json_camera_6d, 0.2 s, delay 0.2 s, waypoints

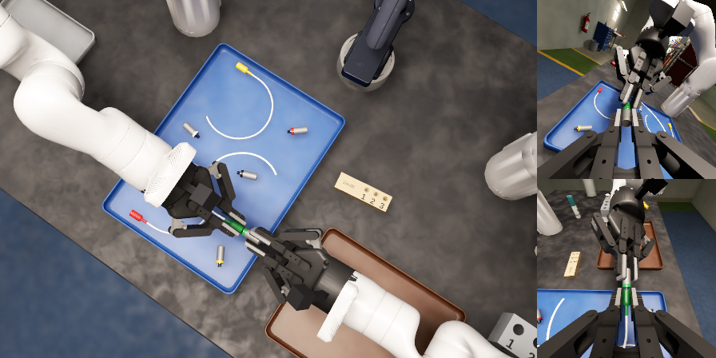R -61 63 812, 66 54 53, -53 83 -17, 11. L -8 98 813, -83 -48 28, 40 -87 -31, 12. Camera 953, 2 -20 -98
{"right": {"position": [-0.061, 0.063, 0.812], "rotation": [0.533, 0.170, -0.829, -0.534, 0.827, -0.174], "gripper": 0.011}, "left": {"position": [-0.008, 0.098, 0.813], "rotation": [-0.390, 0.145, -0.909, 0.396, -0.865, -0.308], "gripper": 0.012}}

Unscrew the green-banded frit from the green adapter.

{"right": {"position": [-0.062, 0.063, 0.812], "rotation": [0.531, 0.173, -0.830, -0.537, 0.826, -0.172], "gripper": 0.000}, "left": {"position": [-0.007, 0.098, 0.814], "rotation": [-0.552, 0.622, -0.555, 0.091, -0.617, -0.782], "gripper": 0.000}}
